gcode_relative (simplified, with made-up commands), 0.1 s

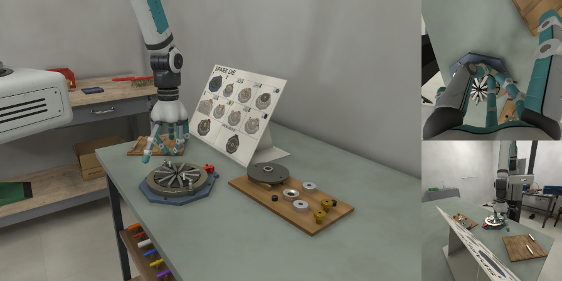R 522 21 67, -7 -3 -100, 37 -93 0, 13, tips 0 -14 146, 104 -34 136, 9 12 146, -8 12 146, -104 -34 136. Base. Camera -108 -552 433, 76 52 -37, 56 -83 -3

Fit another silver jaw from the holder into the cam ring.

G91 G1 X4.1 Y22.8 Z0.1 A0.2 B-0.4 C1.1 S13.4
M100 (index) 1.0 -0.1 -1.0
